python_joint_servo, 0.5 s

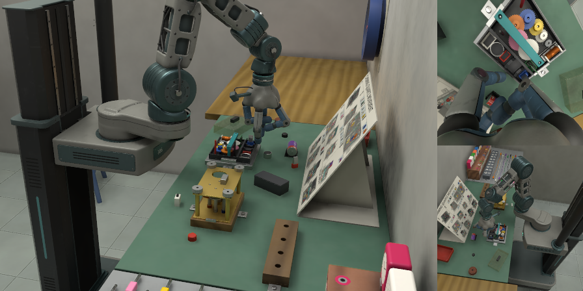R joints 17 -58 5 132 0 44 -50, 428 137 61, 0 0 -100, -3 100 0, 32, tips 0 -24 158, -23 0 98, 0 26 158, -21 0 124. Torso joints 534. Base. Camera 650 -1205 617, -23 89 -40, 97 26 2
arm.servo_j([0.299, -1.020, 0.079, 2.295, -0.006, 0.770, -0.878])
arm.gripper.move(0.032)
arm.move_thumb(0.000, -0.024, 0.158)
arm.move_index(-0.023, 0.000, 0.098)
arm.move_middle(0.000, 0.026, 0.158)
arm.move_ring(-0.021, 0.000, 0.124)
torso.move(0.534)
base.move(0.000, 0.000, 0.000)

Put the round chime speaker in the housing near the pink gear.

arm.servo_j([0.337, -0.957, 0.187, 2.243, -0.003, 0.712, -0.982])
arm.move_thumb(0.000, -0.025, 0.158)
